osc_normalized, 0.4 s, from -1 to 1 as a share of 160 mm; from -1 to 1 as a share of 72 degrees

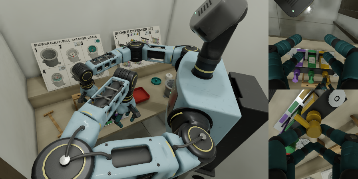R 514 -35 183, 1 -17 -99, 100 3 0, 15, tips 19 -14 130, 19 17 130, -19 6 128, -19 -4 128. L 294 80 259, 0 0 -100, 62 78 0, 38, tips 19 27 131, 19 -27 131, -19 -27 131, -19 27 131. Base. Camera 174 447 778, 17 -73 -66, -96 -28 6

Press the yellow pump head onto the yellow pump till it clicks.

[-0.003, 0.000, -0.034, 0.000, 0.000, 0.000, 0.99, 0.000, 0.000, 0.000, 0.000, -0.001, 0.006, 0.000, 0.000, 0.000, 0.000, 0.000, 0.000, 0.000, 0.000, 0.000, 0.000, 0.000, 0.000, 0.33, 0.000, 0.000, 0.000, 0.000, 0.000, 0.000, 0.000, 0.000, 0.000, 0.000, 0.000, 0.000, 0.000, 0.000, 0.000]
